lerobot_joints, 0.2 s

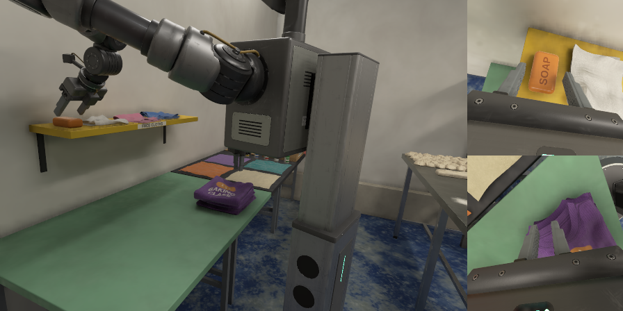R joints 94 36 -121 123 -64 -12 90, 411 -251 120, 0 0 -100, -99 11 0, 22. L joints 127 53 -121 126 -74 -29 -5, 569 395 381, 69 20 -70, 28 -96 0, 64. Torso joints 777. Base. Camera -348 716 467, 62 -75 -23, -76 -64 6
{"right_j1.pos": 94.4, "right_j2.pos": 35.5, "right_j3.pos": -120.9, "right_j4.pos": 122.8, "right_j5.pos": -63.9, "right_j6.pos": -12.0, "right_j7.pos": 90.1, "right_grip.pos": 20, "left_j1.pos": 126.9, "left_j2.pos": 52.7, "left_j3.pos": -120.7, "left_j4.pos": 125.8, "left_j5.pos": -73.6, "left_j6.pos": -28.5, "left_j7.pos": -4.6, "left_grip.pos": 58, "t1.pos": 776.7, "forward.pos": 0.0, "left.pos": 0.0, "turn_left.pos": 0.0}

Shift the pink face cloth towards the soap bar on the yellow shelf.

{"right_j1.pos": 94.4, "right_j2.pos": 35.4, "right_j3.pos": -120.9, "right_j4.pos": 122.7, "right_j5.pos": -64.0, "right_j6.pos": -11.9, "right_j7.pos": 90.2, "right_grip.pos": 20, "left_j1.pos": 131.1, "left_j2.pos": 52.3, "left_j3.pos": -122.2, "left_j4.pos": 127.3, "left_j5.pos": -74.4, "left_j6.pos": -25.6, "left_j7.pos": -3.1, "left_grip.pos": 58, "t1.pos": 776.0, "forward.pos": -0.1, "left.pos": 0.0, "turn_left.pos": 0.0}
